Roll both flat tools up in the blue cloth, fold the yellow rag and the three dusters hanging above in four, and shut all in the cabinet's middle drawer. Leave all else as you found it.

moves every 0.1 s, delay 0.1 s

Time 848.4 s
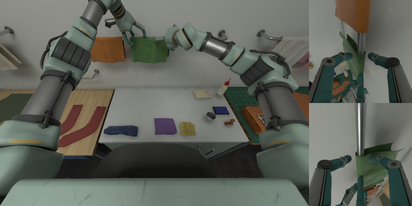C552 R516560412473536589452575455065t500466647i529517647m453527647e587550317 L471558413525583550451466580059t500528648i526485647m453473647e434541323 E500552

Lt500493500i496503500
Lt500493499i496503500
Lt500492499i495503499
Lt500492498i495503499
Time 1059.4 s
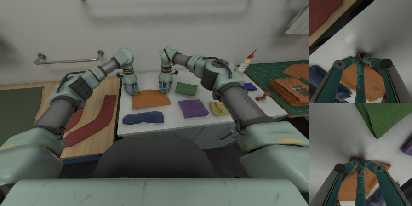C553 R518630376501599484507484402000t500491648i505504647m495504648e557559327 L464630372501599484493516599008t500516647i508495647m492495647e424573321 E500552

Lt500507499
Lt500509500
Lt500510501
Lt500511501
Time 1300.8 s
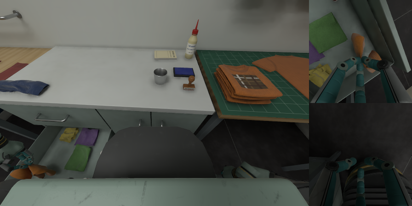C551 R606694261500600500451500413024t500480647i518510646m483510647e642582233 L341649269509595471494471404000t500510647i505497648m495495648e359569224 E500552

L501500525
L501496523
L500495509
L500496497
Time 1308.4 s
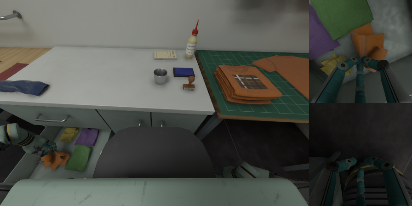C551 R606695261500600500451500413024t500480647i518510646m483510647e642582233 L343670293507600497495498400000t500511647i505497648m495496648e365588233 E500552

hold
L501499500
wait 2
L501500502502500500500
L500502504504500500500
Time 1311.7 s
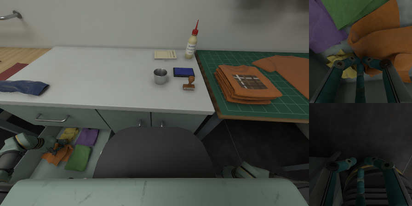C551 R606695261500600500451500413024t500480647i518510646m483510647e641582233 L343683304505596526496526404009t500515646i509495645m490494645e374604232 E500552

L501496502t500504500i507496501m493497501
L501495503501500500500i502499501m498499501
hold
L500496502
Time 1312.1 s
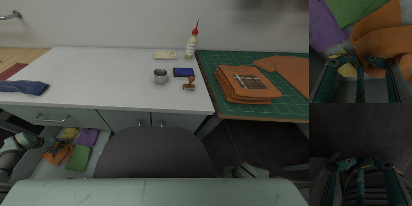C551 R606695261500600500451500413024t500480647i518510646m483510647e641582233 L343682305505596527496527404027t500521646i519489647m481489647e374604232 E500552

hold
hold
hold
L500493498
L500486496500500499500
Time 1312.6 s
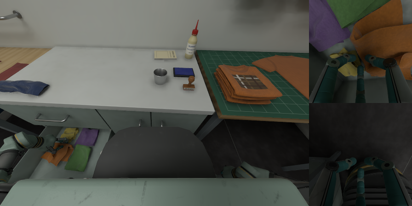C551 R606695261500600500451500413024t500480647i518510646m483510647e641582233 L343682306505596527496528404026t500521646i518489647m482489647e373603232 E500552

L500477492499500499500
L500473490498501498500
L500471487497501498500e490483487
L499472485496501498500
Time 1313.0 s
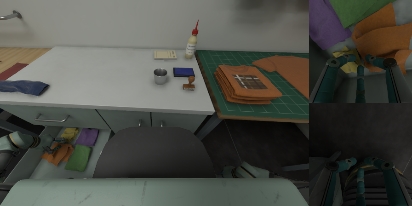C551 R606695261500600500451500413024t500480647i518510646m483510647e642582233 L343675303506596526496526404026t500521646i518489647m482489647e370598228 E500552

L498473482495500499500
L497474480494500499500
L496476478493500498500
L495478477493501498500
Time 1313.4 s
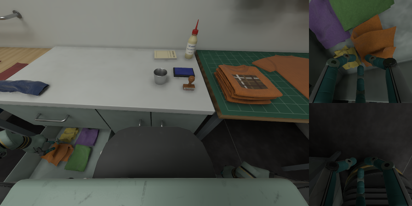C551 R606694261500600500451500413024t500480647i518510646m483510647e642582233 L342667297507598521496521402026t500521646i518489647m482489647e367592224 E500552

L495482478494501498500
L495486481496501499500
L497491488
hold
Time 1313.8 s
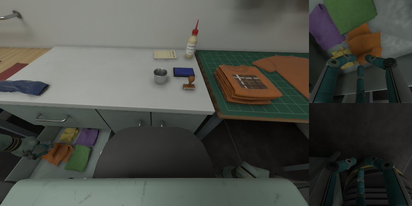C551 R606694261500600500451500413024t500480647i518510646m483510647e642582233 L340662291509598515496515401026t500521646i518489647m482489647e365587221 E500552

L500497498499500500500
hold
hold
hold
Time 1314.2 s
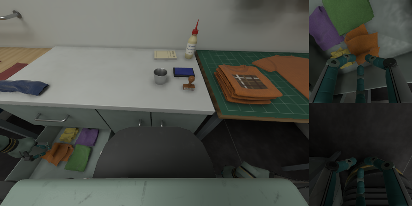C551 R606694261500600500451500413024t500480647i518510646m483510647e642582233 L340661290509599514496514401026t500521646i518489647m482489647e365586221 E500552

hold
hold
L500499498
hold
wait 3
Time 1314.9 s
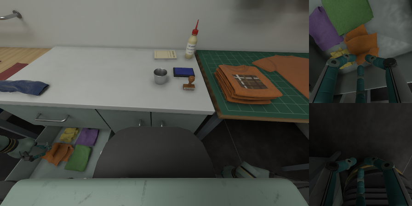C551 R606694261500600500451500413024t500480647i518510646m483510647e642582233 L340661289509599514496514401026t500521646i518489647m482489647e365586221 E500552

L501499499500501500500t500496501i496503500m505503500
L501499499500502500500
L501499498500505501500t500498500i498501499m502501499
L501499498500507501500t500495498i493504497m506503497
L502499497500510501500t500498500i499500500m501500500
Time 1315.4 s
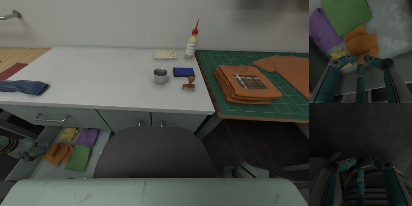C551 R606694261500600500451500413024t500480647i518510646m483510647e642582233 L340661289509599513492514401016t500517646i514492646m486492646e365585220 E500552

L503499496500512502500t500499500
L503499496500514502500
L504500495500515502500
L503500495500516502500
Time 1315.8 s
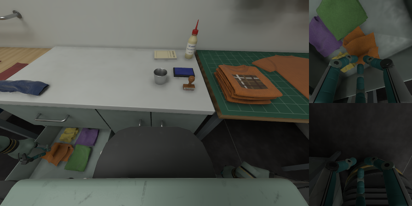C551 R606694261500600500451500413024t500480647i518510646m483510647e642582233 L341661288509599511477513404015t500516646i514492647m487492647e364584220 E500552

L504500495500517502500
L504500495500517502500
L504501495500517502500
L504501495500517502500
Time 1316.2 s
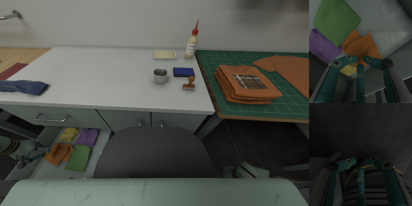C551 R606694261500600500451500413024t500480647i518510646m483510647e642582233 L342662286509599510459512410016t500516646i514492647m487492647e364582219 E500552

L504501494500517502500
L504501494500517502500
L504501495501517503500
L504502495501518503500
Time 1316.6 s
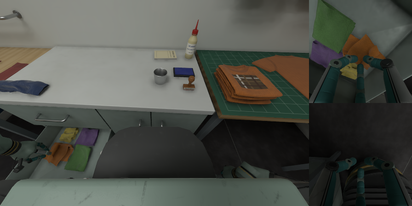C551 R606694261500600500451500413024t500480647i518510646m483510647e642582233 L343663285508599508442511419016t500516646i514492647m487492647e363581219 E500552

L504502495500518503500
L504502495500517502500
L504502495500517502500
L504502494500517502500
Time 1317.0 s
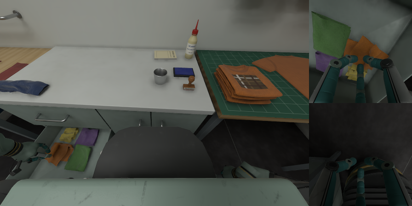C551 R606694261500600500451500413024t500480647i518510646m483510647e642582233 L345664283507600507427509432016t500516646i514492647m487492647e363579218 E500552

L504502494500517502500
L504503494500517502500
L505503495500517502500
L505503495500518502500
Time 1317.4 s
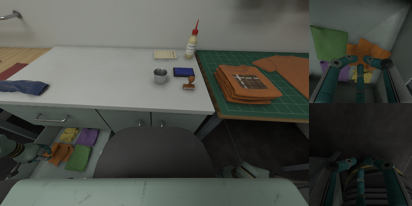C551 R606694261500600500451500413024t500480647i518510646m483510647e642582233 L346665281506600505415508447016t500516646i514492647m487492647e362578217 E500552

L505503495500518501500
L504504495500518501500
L504504495500517501500
L504505495500517501500
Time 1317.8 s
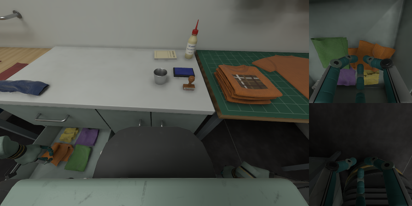C551 R606694261500600500451500413024t500480647i518510646m483510647e642582233 L347666280505600504407506463016t500516646i514492647m487492647e362577217 E500552

L504505495500517501500
L505506495499517501500
L505506495500517501500
L505507495500517501500
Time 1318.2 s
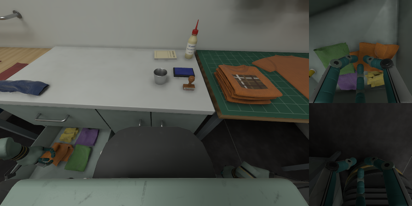C551 R606694261500600500451500413024t500480647i518510646m483510647e642582233 L349669279504600502401505484016t500516646i514492647m487492647e362576218 E500552

L505507495500517501500
L504508496500517502500
L504508496500517502500
L504507496500516501500
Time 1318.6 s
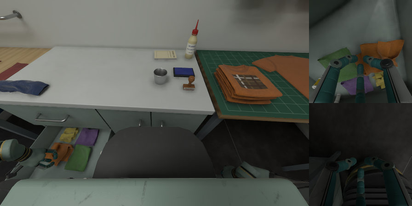C551 R606694261500600500451500413024t500480647i518510646m483510647e642582233 L350672277503600501400503503016t500516646i514492647m487492647e361575219 E500552

L504507495500515501500
L504506496500514501500
L504506496500513501500
L503505497500511501500
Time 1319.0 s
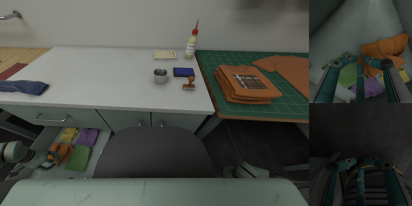C551 R606694261500600500451500413024t500480647i518510646m483510647e642582233 L351674276502600501402502519016t500516646i514492647m487492647e361575219 E500552

L503504497500509501500
L502503498500507500500
hold
L501500499500502500500
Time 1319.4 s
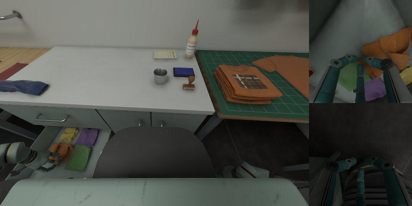C551 R606694261500600500451500413024t500480647i518510646m483510647e642582233 L352676275502600500404502528016t500516646i514492647m487492647e361575219 E500552

hold
hold
L500499499
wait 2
Lt500506499i496503500m504503500
hold
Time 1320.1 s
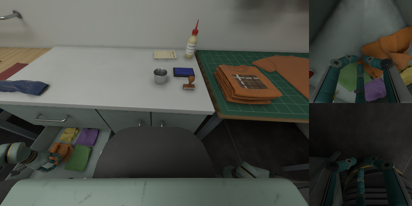C551 R606694261500600500451500413024t500480647i518510646m483510647e642582233 L352676275502600500404502529016t500516646i514492647m487492647e361575219 E500552

Lt500508500i495503500m504503500
Lt500510501
Lt500510501
Lt500508501
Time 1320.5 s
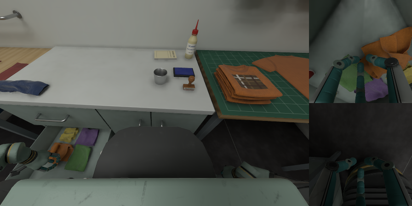C551 R606694261500600500451500413024t500480647i518510646m483510647e642582233 L352676275502600500404502529016t500528646i509495647m491495647e361575219 E500552

hold
Lt500502500
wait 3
L500503500
L500508500500501501500
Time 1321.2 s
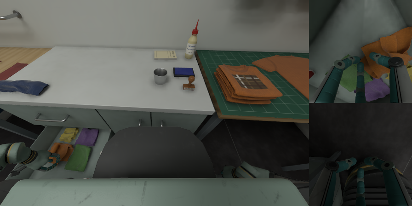C551 R606694261500600500451500413024t500480647i518510646m483510647e642582233 L352676275502600500404502529019t500534647i508495647m491495647e361575220 E500552

L499513499
L498515499500500501500
L498516499500500501500
L499515499500500502500
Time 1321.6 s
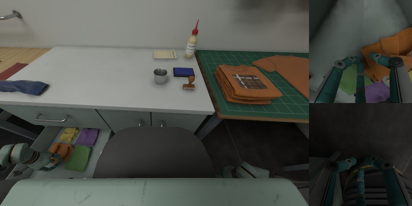C551 R606694261500600500451500413024t500480647i518510646m483510647e642582233 L352680275501600500404501529019t500534647i508495647m491495647e362579221 E500552

L499514499
L500512500
L500508500
hold
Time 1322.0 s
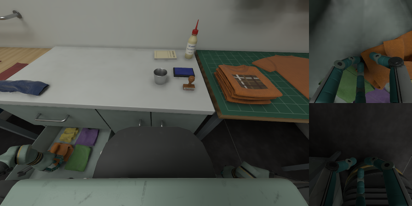C551 R606694261500600500451500413024t500480647i518510646m483510647e642582233 L351685275499600500404500529019t500534647i508495647m491495647e364583221 E500552

hold
L500500499
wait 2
Lt500496502
Lt500495502
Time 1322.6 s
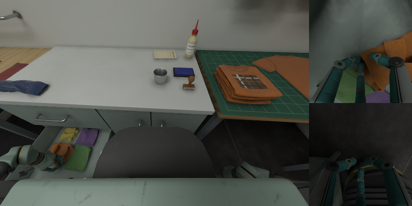C551 R606695261500600500451500413024t500480647i518510646m483510647e641582233 L351686275499600500404499529019t500533647i508495647m491495647e364583221 E500552

hold
Lt500495501
Lt500494501
Lt500493500
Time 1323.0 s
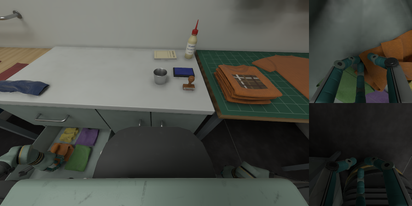C551 R606695261500600500451500413024t500480647i518510646m483510647e641582233 L351685276499600500404499529014t500526649i508495647m491495647e363583221 E500552

Lt500492499
Lt500491499
Lt500492499
Lt500491498
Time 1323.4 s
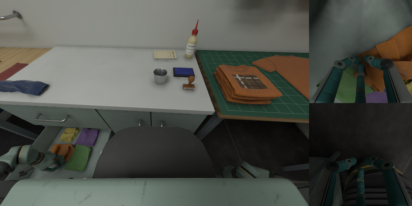C551 R606695261500600500451500413024t500480647i518510646m483510647e641582233 L351686275499600500404499529007t500515647i508495647m491495647e363583221 E500552

Lt500491497
Lt500491497
Lt500492497
hold
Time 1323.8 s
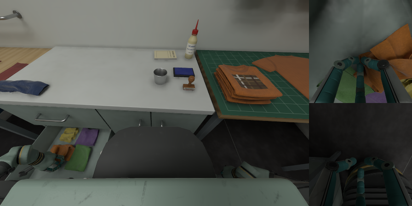C551 R606694261500600500451500413024t500480647i518510646m483510647e641582233 L351686275499600500404499529003t500508646i508494647m491494647e364583221 E500552

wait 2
Lt500501501i496504500m504504500
hold
Li495505499m505504499
Li493505499m507505499
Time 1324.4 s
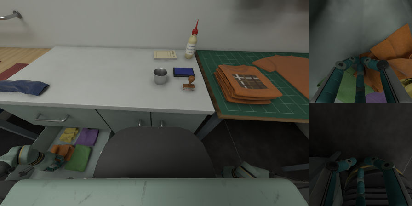C551 R606695261500600500451500413024t500480647i518510646m483510647e641582233 L351686275499600500404499529002t500510647i507495648m492495648e364583221 E500552

Li497503498m507505498
Lt500495498i493505496m507505496
Lt500488495i486509491m514508491
Lt500484492i480512486m519512486
Lt500484491i479513485m520513485
Lm520513485
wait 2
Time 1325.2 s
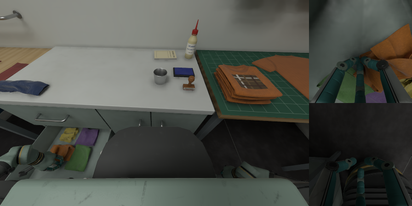C551 R606695261500600500451500413024t500480647i518510646m483510647e641582233 L351686275499600500404499529000t500509647i506496648m494495649e364583221 E500552

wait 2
L500496499500499500500
L500492500
L501487500500498500500
L501483501
L502483501500498499500
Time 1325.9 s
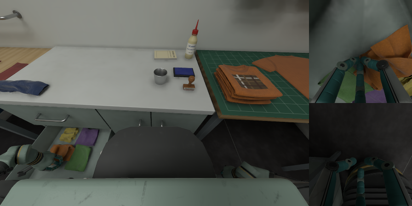C551 R606694261500600500451500413024t500480647i518510646m483510647e642582233 L351683275499600500404499528000t500509647i505496648m494495648e363581221 E500552

L503486501500498499500
L505491501500496499500
L507495502500495499500
L510497502500494499500
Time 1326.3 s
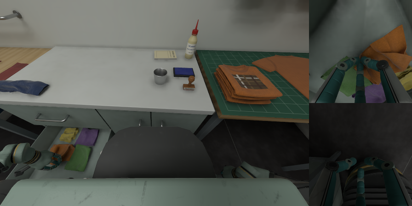C551 R606694261500600500451500413024t500480647i518510646m483510647e642582233 L353679276500600500403500524000t500509647i505496648m494495648e362578221 E500552

L512499503500493499500
L513500502500493499500
L512502502500494499500
L511506502500495499500
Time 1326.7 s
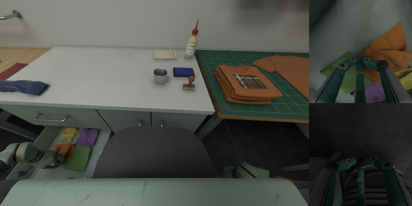C551 R606694261500600500451500413024t500480647i518510646m483510647e642582233 L357680277501600500401501517000t500509647i505496648m494495648e362580220 E500552

L509509502500496500500
L508510501500496500500
L505508501
L503505500
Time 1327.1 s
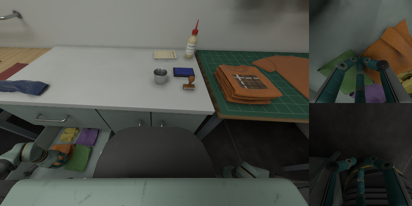C551 R606694261500600500451500413024t500480647i518510646m483510647e642582233 L359682277502600500401502513000t500509647i505496648m494495648e363582221 E500552

hold
L501500500
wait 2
L501498499t500485492i481513486m519512486
L502498499t500491494i488508490m512508490
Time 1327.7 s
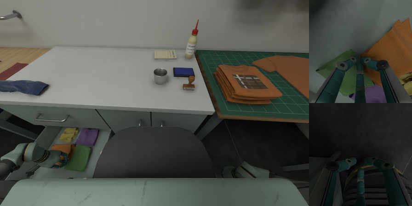C551 R606694261500600500451500413024t500480647i518510646m483510647e642582233 L360684278502600500401502512000t500509647i505496648m494495648e364584221 E500552

L502497499t500502498i501501496m499501496
L503496499t500510499i511495498m490495498
L503496499t500511501i513495500m488495500
L503496499i511495501m490495501
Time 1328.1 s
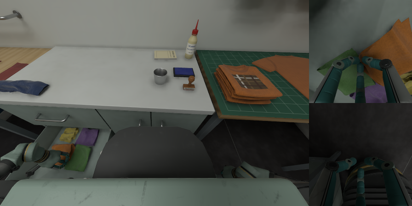C551 R606694261500600500451500413024t500480647i518510646m483510647e642582233 L360683278502600500401502512011t500515646i510494646m490494646e364584220 E500552

L503496500t500503501i505497501
L503496500i501499500m499499500
L503497500
L503497499t500499500
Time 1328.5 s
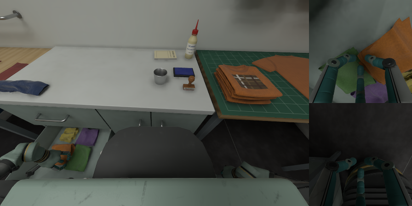C551 R606694261500600500451500413024t500480647i518510646m483510647e642582233 L361682278502600500401502512025t500521647i518490647m483490647e364583220 E500552

L502498499
hold
hold
L501492499
L502485499
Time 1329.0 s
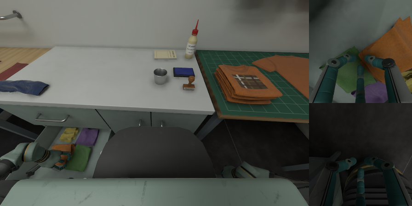C551 R606694261500600500451500413024t500480647i518510646m483510647e642582233 L362682278502600500401502512024t500520647i518490646m483490647e363582220 E500552

L503476500
L503471500500499500500
L501468501501497499500
L500467501501493498500
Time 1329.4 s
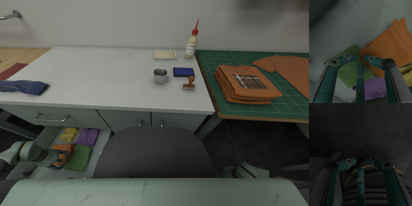C551 R606694261500600500451500413024t500480647i518510646m483510647e642582233 L363675277502600500401502512024t500520647i518490646m483490647e362576219 E500552

L497467502501490497500
L495467504501488497500e501494488
L493467505501488497500e503501489
L492468507501488497500e505507489
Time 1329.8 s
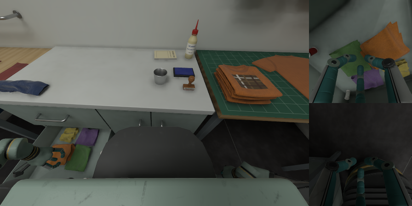C551 R606694261500600500451500413024t500480647i518510646m483510647e642582233 L361664278504600502400504501024t500520647i518490646m483490647e362573215 E500552

L491472506501489497500e504507492
L492477506501491498500e503506495
Le502505498
L497492502
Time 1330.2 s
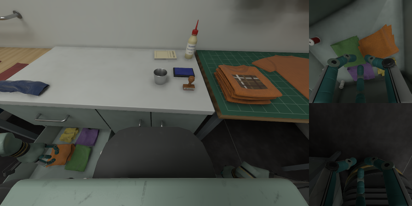C551 R606695261500600500451500413024t500480647i518510646m483510647e642582233 L359656281507600503401507489024t500520647i518490646m483490647e363575213 E500552

hold
hold
hold
L500499499500499500500t500504500i503498500m497498500
L500499498t500513500i510494500m489494500
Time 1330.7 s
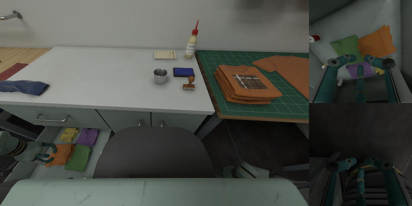C551 R606695261500600500451500413024t500480647i518510646m483510647e642582233 L358655281507600504401507488024t500520647i518490646m483490647e363576213 E500552

L499499498499498500500t500520500i517490500m483490500
L499499497499497500500t500524500i522487500m478488500
L498500497499495500500t500520500i519489500m481489500
L498500496499494500500
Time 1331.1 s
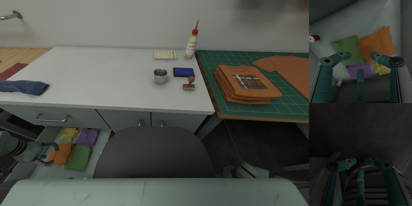C551 R606695261500600500451500413024t500480647i518510646m483510647e642582233 L358655281507600503401507486062t500540647i533481647m467481647e363576213 E500552

L497500496499492501500
L497500496499492501500
L497501496499491501500
L496501495499490501500
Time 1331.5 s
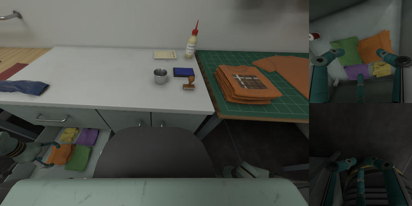C551 R606695261500600500451500413024t500480647i518510646m483510647e642582233 L357655279506600502403507478088t500552647i545474647m455474647e363576212 E500552

L496502494499490500500
L496501495499489500500
L496502495499489500500
L496502495499489501500
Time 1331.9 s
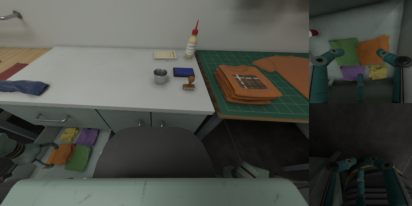C551 R606695261500600500451500413024t500480647i518510646m483510647e641582233 L356656278506600502406506467088t500552647i545474647m455474647e364578211 E500552

L496502495499489501500
L496502495498489501500
L496502495498489501500
L496503495498489501500
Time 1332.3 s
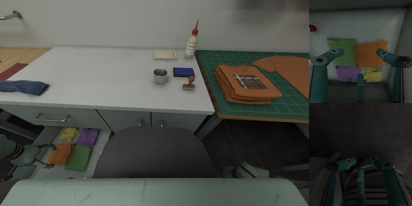C551 R606695261500600500451500413024t500480647i518510646m483510647e642582233 L354657276505600501411505454088t500552647i545474647m455474647e365579210 E500552

L496503495499490501500
L496503496499490501500
L497502496499490500500
L497503496499489500500
